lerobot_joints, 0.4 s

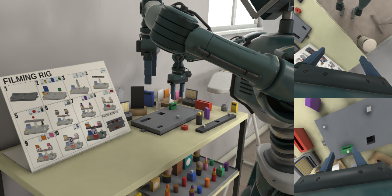R joints 106 92 -117 86 -90 79 -147, 350 -590 93, 0 0 -100, 62 78 0, 55. L joints 114 12 -89 87 -67 97 -103, 416 -12 323, 0 0 -100, 0 100 0, 110. Torso joints 485. Base. Camera 296 927 534, 13 -95 -29, -99 -14 1
{"right_j1.pos": 106.0, "right_j2.pos": 92.2, "right_j3.pos": -117.1, "right_j4.pos": 86.0, "right_j5.pos": -89.9, "right_j6.pos": 78.6, "right_j7.pos": -147.4, "right_grip.pos": 50, "left_j1.pos": 113.5, "left_j2.pos": 11.9, "left_j3.pos": -89.1, "left_j4.pos": 87.4, "left_j5.pos": -67.1, "left_j6.pos": 96.6, "left_j7.pos": -103.0, "left_grip.pos": 100, "t1.pos": 485.4, "forward.pos": 0.0, "left.pos": 0.0, "turn_left.pos": 0.0}

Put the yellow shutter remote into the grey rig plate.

{"right_j1.pos": 105.6, "right_j2.pos": 102.4, "right_j3.pos": -112.7, "right_j4.pos": 92.3, "right_j5.pos": -93.4, "right_j6.pos": 82.8, "right_j7.pos": -134.8, "right_grip.pos": 38, "left_j1.pos": 113.5, "left_j2.pos": 12.0, "left_j3.pos": -89.1, "left_j4.pos": 87.5, "left_j5.pos": -67.1, "left_j6.pos": 96.6, "left_j7.pos": -102.9, "left_grip.pos": 100, "t1.pos": 485.4, "forward.pos": -0.1, "left.pos": 0.1, "turn_left.pos": 0.0}
